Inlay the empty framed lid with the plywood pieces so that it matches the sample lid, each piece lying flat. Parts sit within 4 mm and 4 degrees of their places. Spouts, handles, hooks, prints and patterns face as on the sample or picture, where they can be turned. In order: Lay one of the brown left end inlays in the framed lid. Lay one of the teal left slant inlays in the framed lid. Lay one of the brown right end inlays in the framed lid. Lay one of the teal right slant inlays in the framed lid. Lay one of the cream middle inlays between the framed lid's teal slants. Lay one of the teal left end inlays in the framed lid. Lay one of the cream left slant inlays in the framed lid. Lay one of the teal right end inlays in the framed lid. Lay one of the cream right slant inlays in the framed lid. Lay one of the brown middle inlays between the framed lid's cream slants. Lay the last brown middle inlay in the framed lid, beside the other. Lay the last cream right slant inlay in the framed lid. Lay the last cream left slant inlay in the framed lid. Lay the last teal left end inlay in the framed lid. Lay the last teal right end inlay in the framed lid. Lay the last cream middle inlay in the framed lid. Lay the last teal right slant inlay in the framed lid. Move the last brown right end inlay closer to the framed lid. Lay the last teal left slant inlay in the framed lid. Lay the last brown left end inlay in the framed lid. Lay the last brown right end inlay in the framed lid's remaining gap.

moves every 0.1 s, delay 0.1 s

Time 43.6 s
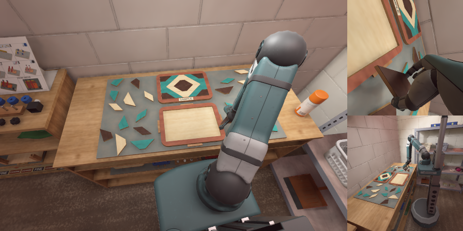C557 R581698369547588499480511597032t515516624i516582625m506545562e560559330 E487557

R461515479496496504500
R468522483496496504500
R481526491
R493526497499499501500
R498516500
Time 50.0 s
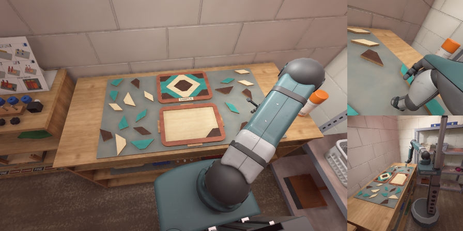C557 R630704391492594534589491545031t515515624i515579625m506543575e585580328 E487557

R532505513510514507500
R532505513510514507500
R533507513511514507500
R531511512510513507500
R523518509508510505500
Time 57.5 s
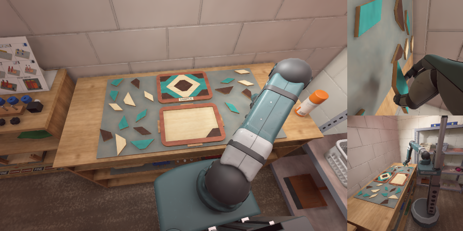C557 R631700395570570509486501599021t513522624i515573626m506544566e580581333 E487557

R450498480500496503500t502510498i501490498
R450498480499495503500i501491498m500501499
R450499480499495503500
R450499481499494503500
R450500481499494503500
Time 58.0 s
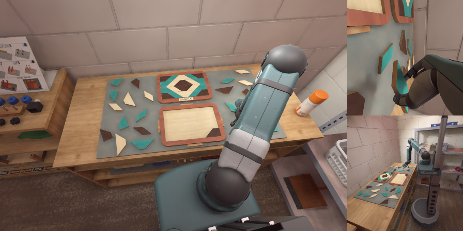C557 R604698384566574515477501597021t514523624i516572625m506545563e571571333 E487557

R450501481499493503500
R450501481499493503500
R450502480499492503500
R449503480499491502500
R450503481499491502500
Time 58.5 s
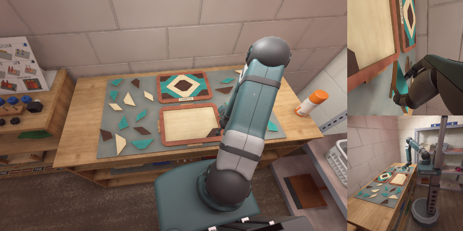C557 R576699374560577522464502593021t514523624i516572625m506545563e559567336 E487557

R450504481499490503500
R450506481498489503500
R450508482498488502500
R451512484499488502500
R462517487499491502500
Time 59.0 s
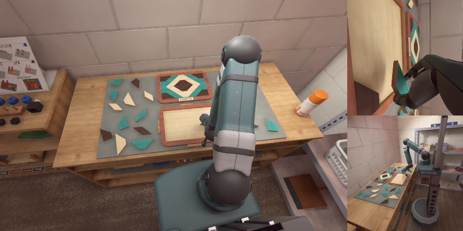C557 R549702364552580531446502584021t514523624i516572625m506545563e544570342 E487557

R480523492499495501500
R493521495t502509499i500493499m500500499
R498511498t502505499i500496499
Rt502504500i500497500m500499501
Rm500499503
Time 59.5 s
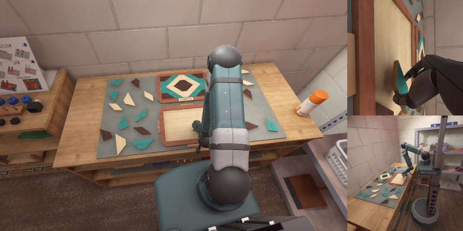C557 R541711360548581534440502580022t515522624i515573625m506545563e537581348 E487557

hold
R500502501t500504499m500500503
R501508500501499499500
R501512500
R501513500501499499500
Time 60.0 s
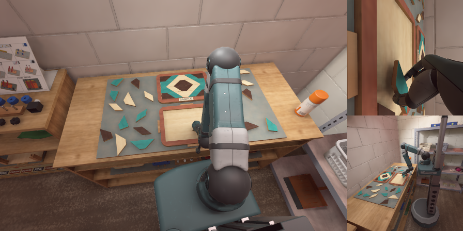C557 R542713361549580535440502580021t515522624i515573626m506545567e537583349 E487557

R501511500501499499500
R501509500501499499500
R500506500
hold
hold
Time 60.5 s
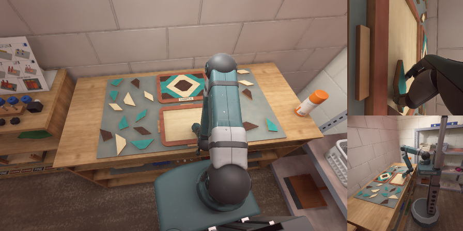C557 R542718361550579537439502579022t515522624i515573626m506545567e537590351 E487557

hold
Rt500502500i500498500
Rt500499500i500499500
Rt500498500i500502500
Rt500496500i500504500
Rt500492500i500508500m500500502
Rm500499504
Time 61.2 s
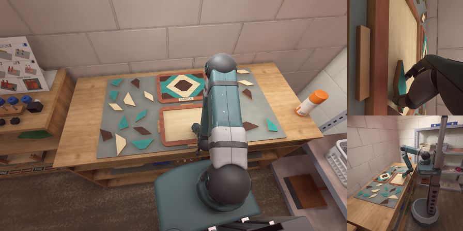C557 R542718361550579536439502579025t515520624i515575626m506545567e537590351 E487557

Ri500504500m500499505
Rm500499505
R501498500495500500500
R501494500488501501500m500500502
R502493497486501501500i500499499
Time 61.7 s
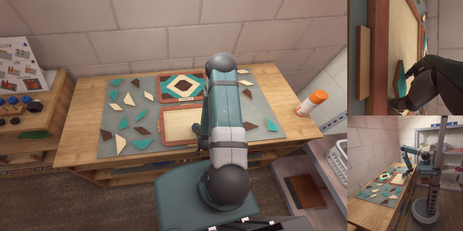C557 R542717361550580534439504579034t515513624i515582626m506543573e537588350 E487557

R503496494490501500500m500500501
R503499492495500500500
R503500492
R503500493500500499500
R503500493501500499500
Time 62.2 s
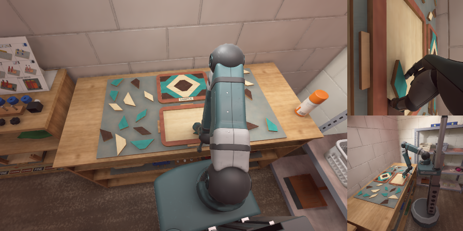C557 R543716357550584521440516578034t515513624i515581625m506543574e538579347 E487557

R502500493501500499500
R502500493
R503500493501500499500
R503500494
R502500495501499499500
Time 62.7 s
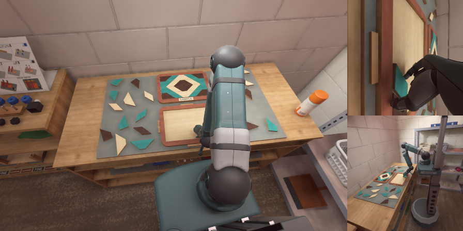C557 R545716353551583523440516578034t515513624i515581625m506543574e539581348 E487557

R500500496
R500500497
Ri500500501
hold
Ri501498501
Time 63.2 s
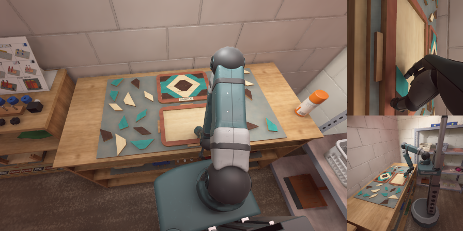C557 R545716352552582524440515578035t515513624i515582626m506543574e540582348 E487557

hold
R499500501t500494500i501504500
R498500502i500506500
R498494503500499500500
R499484503i500502499
R504479507500503501500
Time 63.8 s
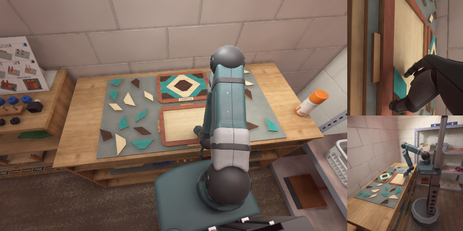C557 R544714353551582524439515578042t515508624i515587626m506543574e539581348 E487557

R511480513500508504500
R518484518500512506500
R523489522500515507500
R526493524501516507500
R527494526501516508500
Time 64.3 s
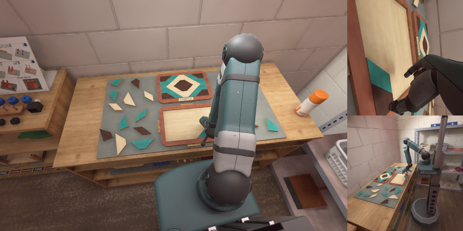C557 R552705361547587515454510588043t515507624i515587625m506543574e544568340 E487557

R528495527501517508500
R529495528502517508500
R529496528502516508500
R530496529502516508500
R531497530502516508500
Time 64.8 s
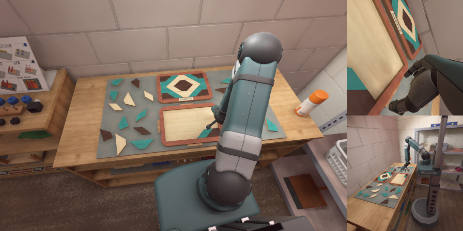C557 R567703376536593504483503598043t515507624i515587625m506543574e553564336 E487557

R531498530503516508500
R531498530503516508500
R532498530503516509500
R532499530503516509500
R533499530504516508500
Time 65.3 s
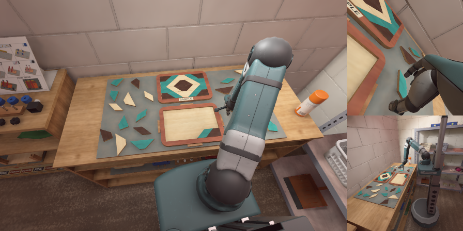C557 R583702392520598499513498599043t515507624i515587625m506543574e561567336 E487557

R533500531504515508500
R534500532504515508500
R534501531504516509500
R534501531504516509500
R535502532505515508500
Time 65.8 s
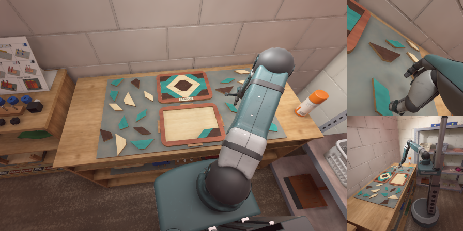C557 R601703410503600502543496590043t515507624i515587625m506543574e568576338 E487557

R535503532505515508500
R535504532505515509500
R536504533505516509500
R536506533505515509500
R536509533506515508500
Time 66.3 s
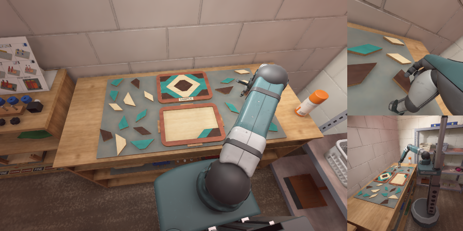C557 R619705428488599512567499574043t515507624i515587625m506543574e575593341 E487557

R530515527505512506500
R518522516503508504500
R508520507502504502500
R503510502
hold
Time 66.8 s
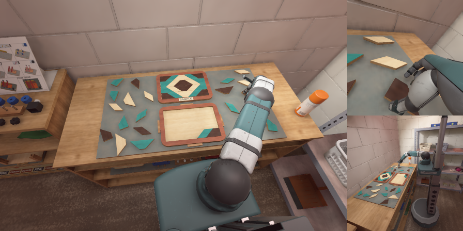C557 R630713438482596519578503562043t515507624i515587625m506543574e579620341 E487557

hold
hold
R500507501
R500514501
R500516500
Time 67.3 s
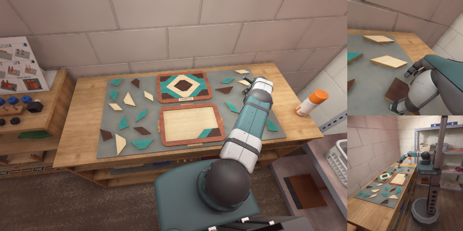C557 R630716438482596520578502562043t515507624i515587625m506543574e578624341 E487557

R500512500
R500507500
hold
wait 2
Ri499500501
hold
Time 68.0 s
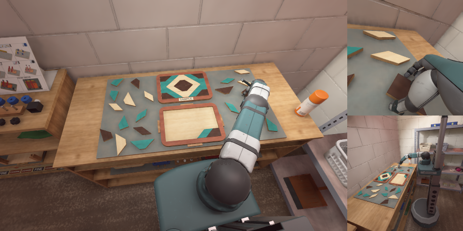C557 R630719439482596520578502562042t515507624i515586625m506543574e578629341 E487557

R499502500500500500500
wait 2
R500501500t500505500i500497500
hold
Rt500505500
Rt500504500i500497499
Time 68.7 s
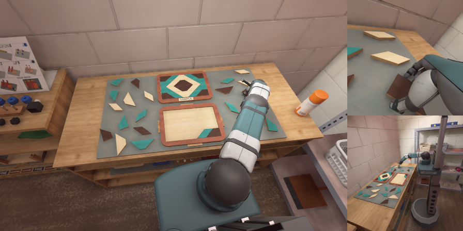C557 R630719439482596520578501562038t515511624i515585626m506543574e578629341 E487557

Rt500504500
R499500500i500496500
Ri500494500
R499498500t500502500i500495500
R499490500t501506500i501492500m500500497
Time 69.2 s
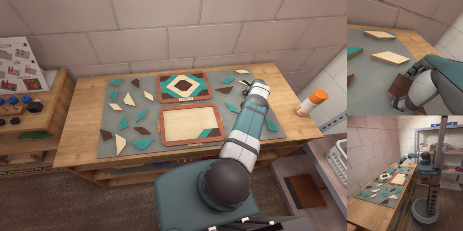C557 R630719438482596520578502562033t515514624i515581625m506543574e578628341 E487557

R499479499t501510499i501490499
R493470495500499500500m500500497
R484468490499498500500t500512498i500490499m500500497
R470476482499497500500m500500497
R459487474498496501500t500510499m500500497
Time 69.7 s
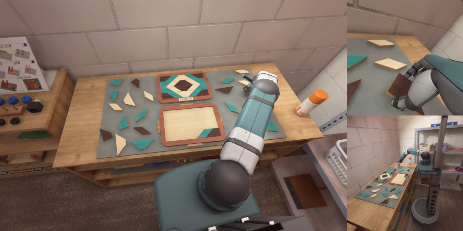C557 R625707435482596520577501564031t515515624i515580625m506543570e578609342 E487557

R454493470498496501500t500509499m500500497
R453495470498495501500t500508499i501491499m500500497
R452496471497495501500t500507500i501492500m500500497
R452497472497494501500i501493500m500500497
R452499472498494501500m500501498
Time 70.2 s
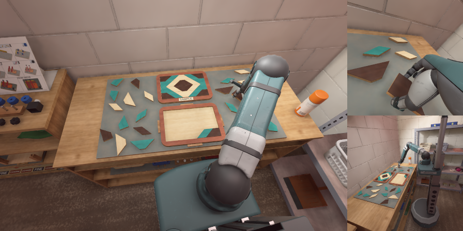C557 R601703419480597515571504570032t515515624i515580625m506543566e570584340 E487557

R452499471498494501500t500508499
R452499471498493501500
R451499472497493501500t501509499i501492499m500501499
R452500472497492501500
R452500472498492500500
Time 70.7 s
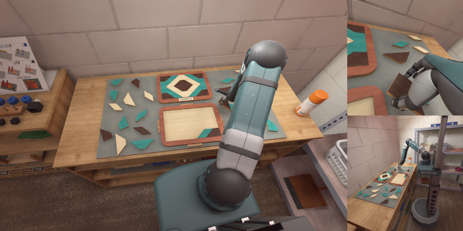C557 R575702403478597509562507578032t515515624i515581625m506545564e560571338 E487557

R452500472498492500500t500508499
R452501472498491501500
R451501472498491501500
R451501472498490500500
R451501472498489500500
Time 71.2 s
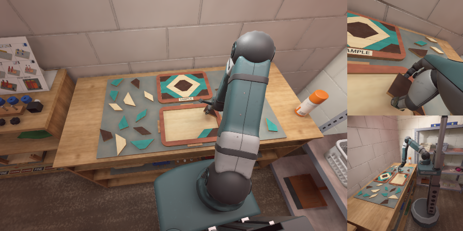C557 R548702385477597502547509588033t515515624i515581625m506545563e546563337 E487557

R452502471498489500500
R451502471498488500500
R451502472498487500500
R451503472498487500500
R451504472498486500500
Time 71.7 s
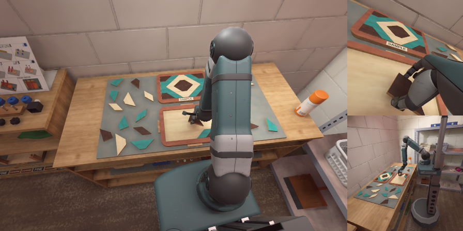C557 R525703371478597494528512595033t515515624i515581625m506545563e534562337 E487557

R450505471498485500500
R450505471498484500500
R451507471498484500500
R454509473499485500500
R465514480499489500500t501507499
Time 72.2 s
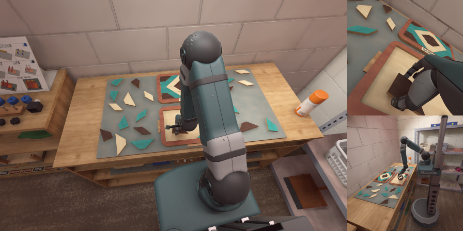C557 R500706355482597486499515599033t515515624i515581625m506545563e515563335 E487557

R479518488499493500500
R490513495
hold
Rt501509499
R499499500
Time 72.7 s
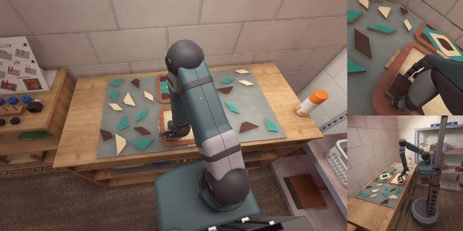C557 R492712351483597483490516598033t515515624i515580625m506545563e506569336 E487557

hold
hold
R500505500500498499500
R500510500500497498500t501508500i500493500
R500511501500498499500
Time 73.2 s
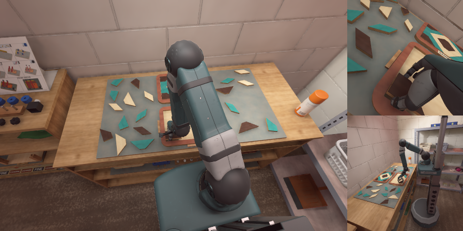C557 R492713351484597483489516598033t515515624i515580625m506545563e505570337 E487557

R500508501
R500504500
hold
hold
Rt500506499i501494499
Rt500502500i500498500
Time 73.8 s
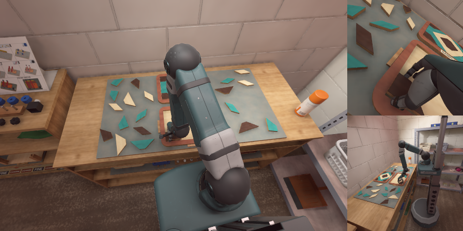C557 R492716351485597483488516598033t516515625i515581626m506545563e505573338 E487557

Rt500499500i500501500
Rt500497500i500503500
Rt500495500i500505500
Rt500493500i500506500m500499505
Rt500495500i500506500m500500506
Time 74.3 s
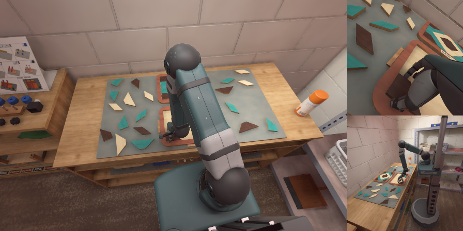C557 R492716351485597483488516598038t516512625i515585625m506545563e505573338 E487557

Rm500500506
Rm500500506
R500500498m500499505
R500500496m500499504
R500500495
